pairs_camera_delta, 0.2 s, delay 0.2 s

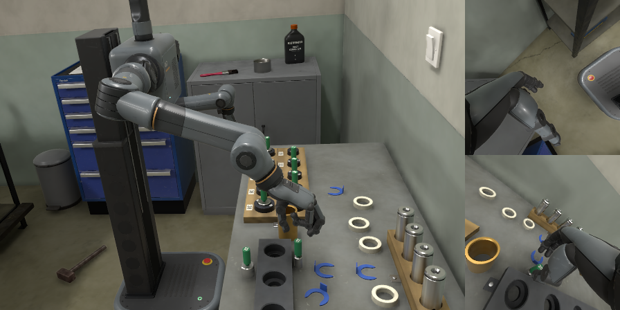R 154 168 1014, 7 91 42, 98 2 -21, 39, tips 16 19 123, 26 74 125, 6 75 124, -13 40 67. L -49 -66 1972, -55 69 47, -83 -51 -23, 96, tips 17 13 122, 29 -106 123, 6 -107 125, -18 -107 121. Base. Camera 1543, -8 -90 -42

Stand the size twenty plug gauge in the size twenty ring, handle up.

R: position x=-3 y=+11 z=-9 rotation rx=+0.2 ry=+1.8 rz=+0.8 grip=+1 thumb thumb_x=+0 thumb_y=+0 thumb_z=+0 index index_x=+0 index_y=+0 index_z=+0 middle middle_x=+0 middle_y=+0 middle_z=+0 ring ring_x=+0 ring_y=+0 ring_z=-1 | L: position x=+0 y=+0 z=+0 | base forward=+0 left=+0 turn_left=+0.0
